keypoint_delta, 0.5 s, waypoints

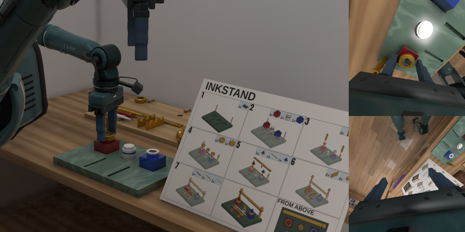R -60 211 1020, 0 100 0, -17 0 98, 110. L -166 543 1462, 0 100 0, -38 0 -93, 50. Base. Camera 613, 1 32 95, 100 -3 0

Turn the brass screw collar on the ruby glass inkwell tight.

L501499500569500511427500489
